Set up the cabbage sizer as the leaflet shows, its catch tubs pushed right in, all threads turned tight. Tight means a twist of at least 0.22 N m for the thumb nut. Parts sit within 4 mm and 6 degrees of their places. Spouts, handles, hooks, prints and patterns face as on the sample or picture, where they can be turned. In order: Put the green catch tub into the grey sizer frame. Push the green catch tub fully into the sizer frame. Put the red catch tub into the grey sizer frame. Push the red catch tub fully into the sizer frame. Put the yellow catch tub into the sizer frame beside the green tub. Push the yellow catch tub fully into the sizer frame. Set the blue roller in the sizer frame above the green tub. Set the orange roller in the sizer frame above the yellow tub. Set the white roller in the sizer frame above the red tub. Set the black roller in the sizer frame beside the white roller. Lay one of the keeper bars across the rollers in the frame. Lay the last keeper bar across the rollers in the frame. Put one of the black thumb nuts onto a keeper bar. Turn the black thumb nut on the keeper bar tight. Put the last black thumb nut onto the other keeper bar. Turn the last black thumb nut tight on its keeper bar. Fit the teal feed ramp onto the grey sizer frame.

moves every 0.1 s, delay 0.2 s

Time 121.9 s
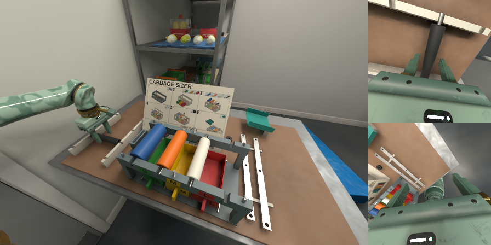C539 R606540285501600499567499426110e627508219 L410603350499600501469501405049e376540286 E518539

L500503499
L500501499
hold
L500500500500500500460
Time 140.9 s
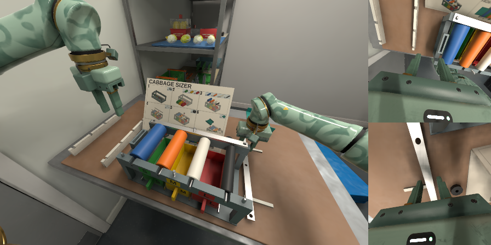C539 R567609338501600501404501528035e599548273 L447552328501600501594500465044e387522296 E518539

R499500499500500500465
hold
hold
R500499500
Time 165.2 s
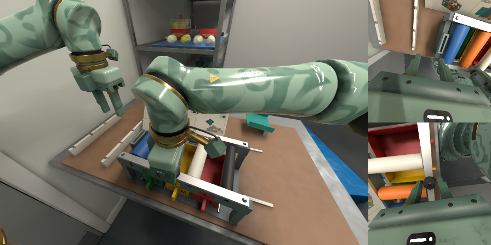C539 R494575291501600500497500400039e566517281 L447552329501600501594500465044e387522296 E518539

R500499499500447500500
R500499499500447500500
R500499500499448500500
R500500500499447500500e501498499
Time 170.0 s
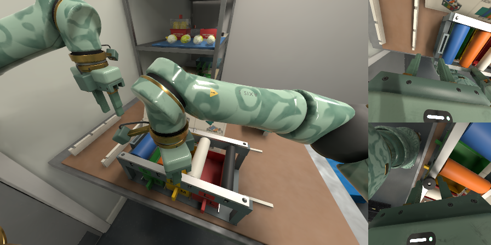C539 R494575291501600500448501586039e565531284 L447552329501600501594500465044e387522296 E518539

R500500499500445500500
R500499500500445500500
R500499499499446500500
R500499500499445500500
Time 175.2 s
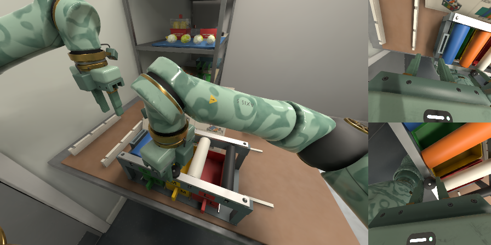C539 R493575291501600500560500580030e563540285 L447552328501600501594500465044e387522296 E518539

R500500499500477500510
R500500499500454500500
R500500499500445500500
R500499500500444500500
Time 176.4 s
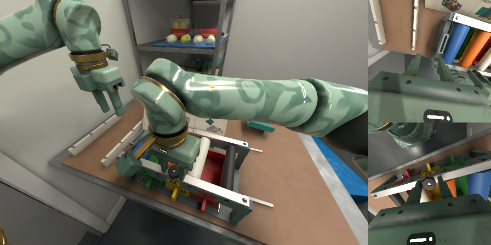C539 R494575291501600500403501522040e565525283 L447552328501600501594500465044e387522296 E518539

R500499499500445500500
R501500499500445500500
R501500500499445500500
R500499500499444500500
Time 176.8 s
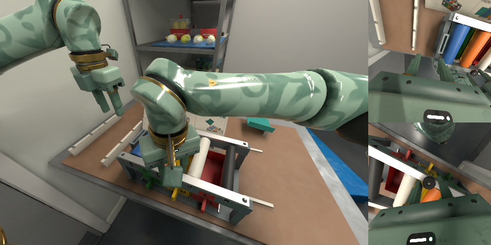C539 R494575291501600500417501444040e566521282 L447552328501600501594500465044e387522296 E518539

R500499500500444500500
R500499499500445500500e501494498
R500499499500445500500
R500500500500445500500
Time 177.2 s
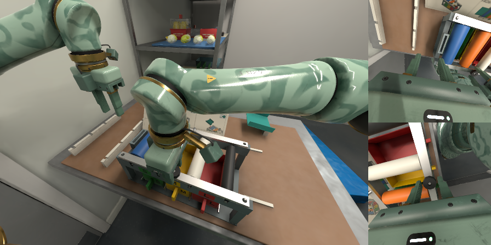C539 R494575291501600500485500401040e565517281 L447552328501600501594500465044e387522296 E518539

R500500500499445500500
R500499500499445500500
R500499499499445500500
R500499499500445501500
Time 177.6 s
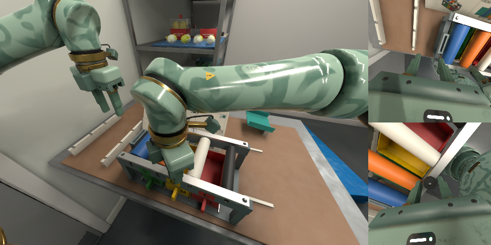C539 R494575291502600500562499422040e565514280 L447552328501600501594500465044e387522296 E518539

R500500499500444501500
R500500500500444500500
R499499500500445499500e498497499
R499499500500453500488
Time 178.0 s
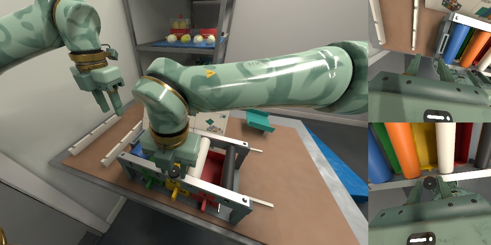C539 R494575291501600500600499493040e565511279 L447552328501600501594500465044e387522296 E518539

R500500499500490500500
R501500500500532500500
R500500498500552500500
R499500498500556500500
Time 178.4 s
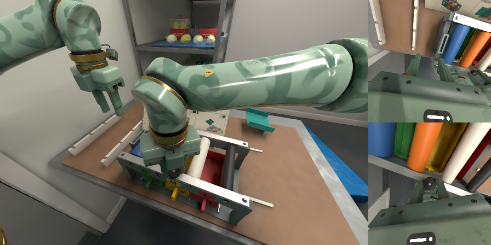C539 R494575292501600500600499500030e565512279 L447552328501600501594500465044e387522296 E518539

R499500498500556500497
R499500498500556500500e501507504
R499500498500556500500
R498500498500556500500
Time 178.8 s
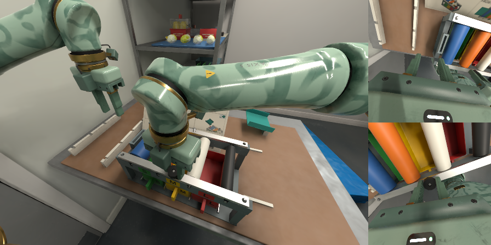C539 R494575291501600500575499434030e565513280 L447552328501600501594500465044e386522296 E518539

R498500499500556500500
R498500499500556500500e500509503
R497500499500556500500
R497500499501556500500
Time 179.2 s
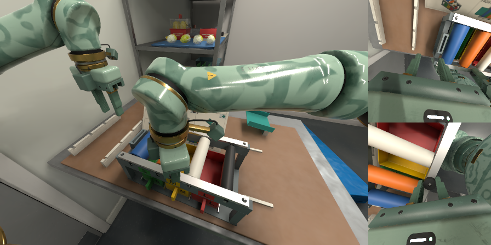C539 R494575291501600500503500400030e566516281 L447552328501600501594500465044e386522296 E518539

R497500500501556500500
R497500500500556500500e498513504
R497500500501556500500
R498500501501556500500
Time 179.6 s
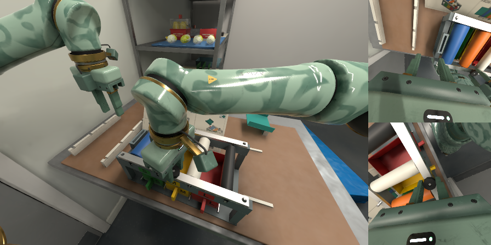C539 R494575291502600499429501430030e565520282 L447552329501600501594500465044e386522296 E518539

R498500501501556500500
R498500501501556500500
R498500501501556500500
R499501502501556500500
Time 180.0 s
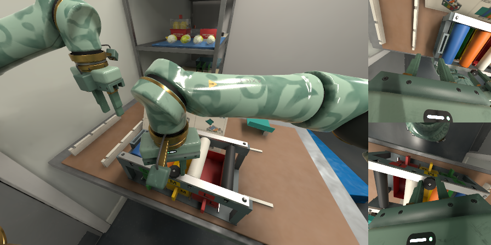C539 R494575291501600499400501504030e565524283 L447552329501600501594500465044e386522296 E518539

R499501502501556500500e498515503
R499501502501557499500
R500501501501557499500
R500501501501556499500
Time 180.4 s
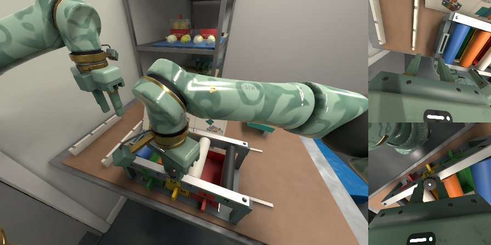C539 R493575291501600499435501576030e565530284 L447552329501600501594500465044e387522296 E518539

R500501501501556499500
R500501501501556500500e497517502
R500501501501556500500
R500501500501553500500
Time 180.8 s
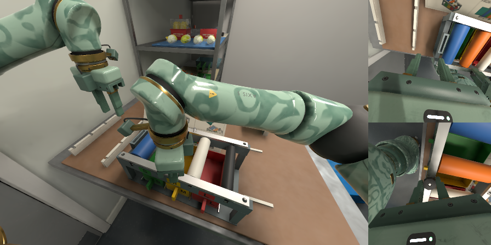C539 R493575291501600500511500599030e564535285 L447552328501600501594500465044e387522296 E518539

R500501500501534500500
hold
hold
hold
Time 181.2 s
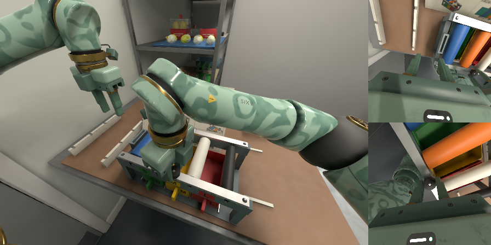C539 R493575291501600500558500582029e563539285 L447552328501600501594500465044e387522296 E518539

R500501499500478500510
R500501499500456500500
R500500500500447500500
R500499500500446501500e503489499
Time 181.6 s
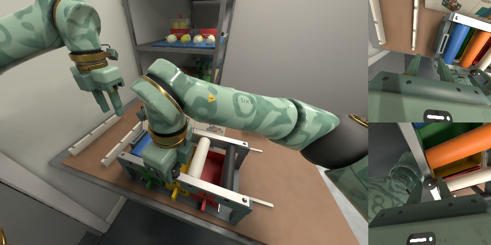C539 R493575291501600499529500596039e563536285 L447552328501600501594500465044e387522296 E518539

R500499499500446501500
R500500499500446500500
R500499499500446500500
R500499499500447500500
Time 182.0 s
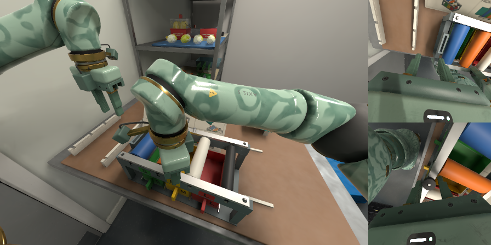C539 R493575291501600500451501587039e564531284 L447552328501600501594500465044e387522296 E518539

R500499500500446500500
R500499500500446500500
R500499499499446500500e501492498
R501500499499446500500
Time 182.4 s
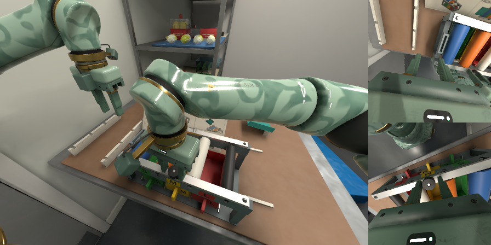C539 R493575291501600500403501525039e565524283 L447552328501600501594500465044e387522296 E518539

R500500500500446501500
R500499499500446501500
R500499499500446500500
R500499500500447500500
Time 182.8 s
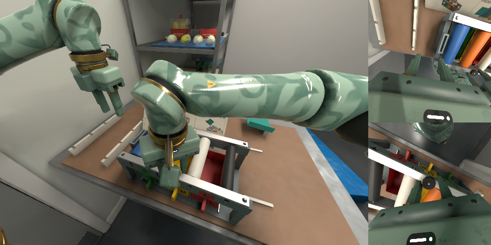C539 R494576291501600500415501448039e565521282 L447552328501600501594500465044e387522296 E518539

R500499500500447500500
R500499500500446500500
R501500499499446500500e500497499
R500500499499446500500
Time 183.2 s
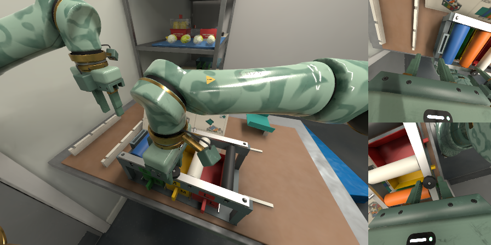C539 R494576291501600500488501401039e565517281 L447552328501600501594500465044e387522296 E518539

R500499500500446500500
R500499500500446500500
R500500500500446500500
R500500500499446500500
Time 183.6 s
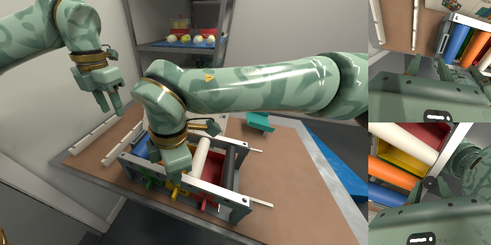C539 R494576291501600500555499417039e565514280 L447552329501600501594500465044e387522296 E518539

R500499499499447500500
R500499499500454500488
R500500499500489500500
R499500500500528501500
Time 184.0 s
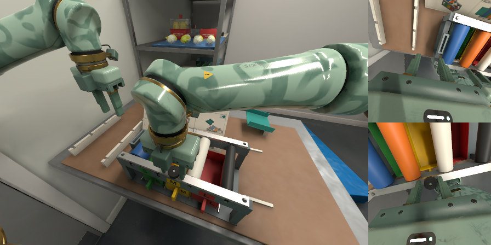C539 R494576291502600500598499480031e564512279 L447552329501600501594500465044e386522296 E518539

R499500500500548501500e502508504
R499500500501552500495
R499500500501553500500
R499500500501553500500
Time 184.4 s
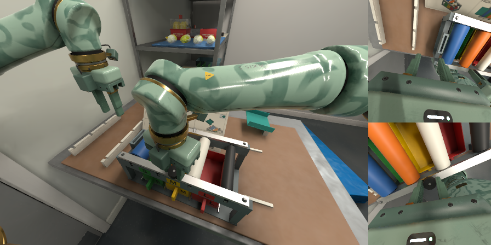C539 R494576291501600500571499430031e565514280 L447552328501600501594500465044e386522296 E518539

R499500500501552500500
R498500500501552500500e501509503
R498500500501553500500
R498500500501553500500
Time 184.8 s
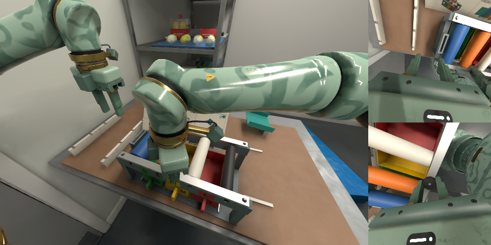C539 R494575291501600499503499400031e565516281 L447552328501600501594500465044e386522296 E518539

R498500500501552499500
R498500500501552499500
R498500500501553499500e499510503
R498500500501553499500
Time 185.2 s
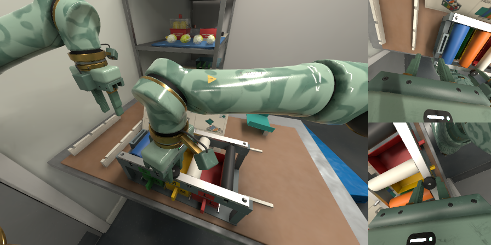C539 R494575291501600499432500426031e565519282 L447551328501600501594500465044e386522296 E518539

R498500500501552499500
R498500500501552499500
R498500500501552499500
R498500500501552498500
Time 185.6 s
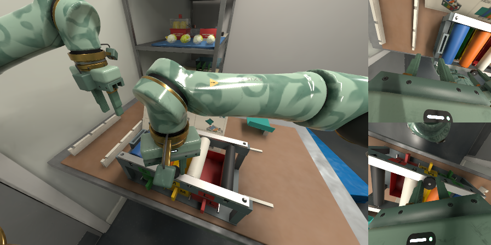C539 R494575291500600499400500504031e566523283 L447551328501600501594500465044e386522296 E518539

R498500500501545498500e497509502
R498500500500538499500
R498500500500535499500
R498500500500534499500
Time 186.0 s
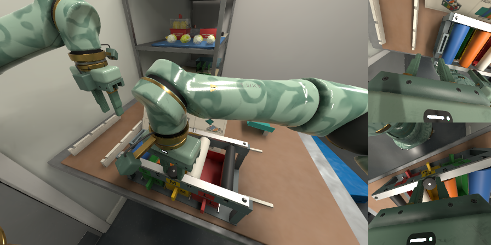C539 R494576291500600500417500556031e565527284 L447552328501600501594500465044e386522296 E518539

R498500500500535499500
R498500500500533500500
R498500501500522500500
hold
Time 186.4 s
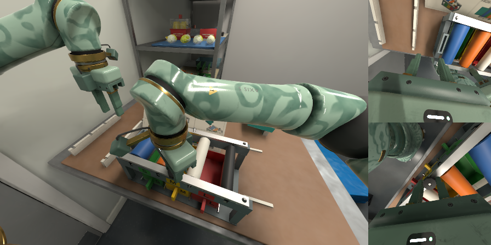C539 R494576291501600500451501587031e565530284 L447552328501600501594500465044e386522296 E518539

hold
R498500500500503501510
R498499500500503501509
hold
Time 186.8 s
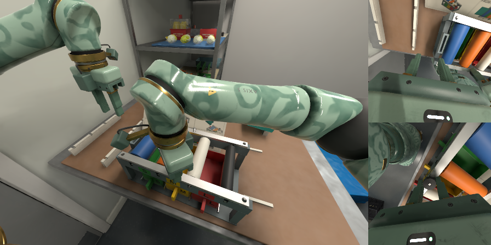C539 R493576291501600500457501590039e565530284 L447552328501600501594500465044e386522296 E518539

hold
R500495500
R500489500
R500483499
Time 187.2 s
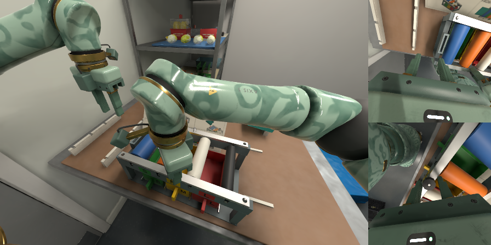C539 R493575291501600500459500591039e565530284 L447552328501600501594500465044e387522296 E518539

R500480499
R500482499
R500486500
R500493500
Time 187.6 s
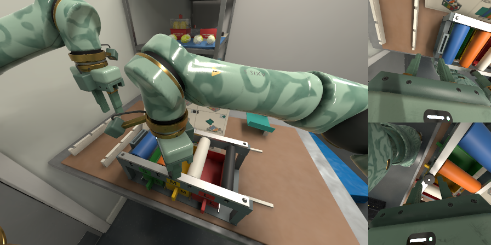C539 R493567291501600500459500591039e564525283 L447552328501600501594500465044e387522296 E518539

R500497499
hold
hold
hold
B500498505
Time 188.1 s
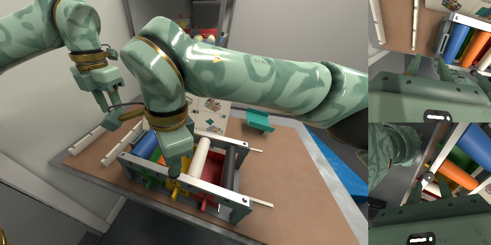C539 R493565291501600500459500591039e564523283 L447552328501600501594500465044e387522296 E518539

B500493513
B500488523
B499483532
B499479540
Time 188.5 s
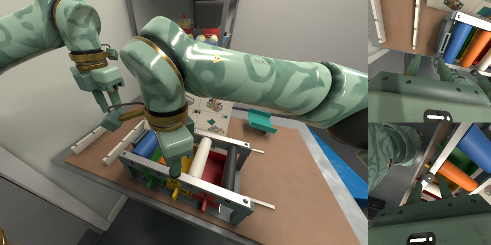C539 R493565291501600500459501591039e564523283 L447552328501600501594500465044e387522296 E518539

B500475548
B500471556
B500467562
B500464568
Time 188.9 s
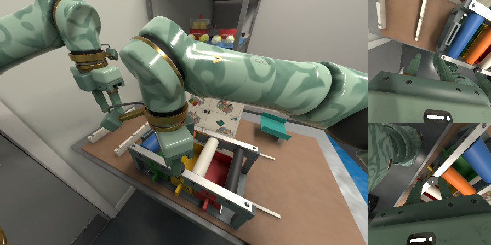C539 R493565291501600500459501591039e564523283 L447552328501600501594500465044e387522296 E518539

B500462573
B500460577
B501459580
B501458581
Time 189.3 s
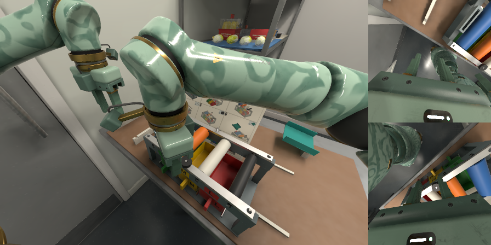C539 R493565291501600500459501591039e564523283 L447552328501600501594500465044e387522296 E518539

B500457583
B500457582
B501458580
B501460577
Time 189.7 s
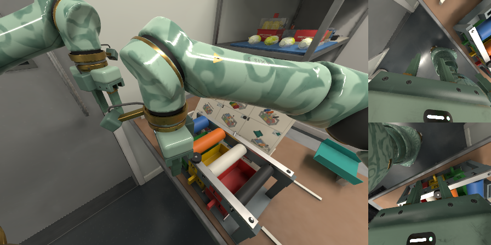C539 R493565291501600500459501591039e564523283 L447552328501600501594500465044e387522296 E518539

B500462573
B500464568
B500467562
B500471556
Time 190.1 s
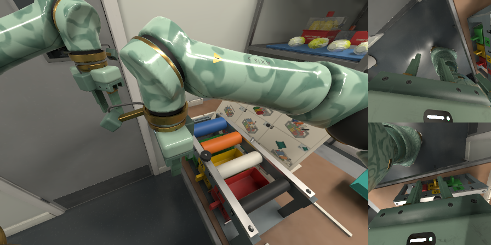C539 R493565291501600500459501591039e564523283 L447552328501600501594500465044e387522296 E518539

B500475549
B499479541
B499484532
B499488523
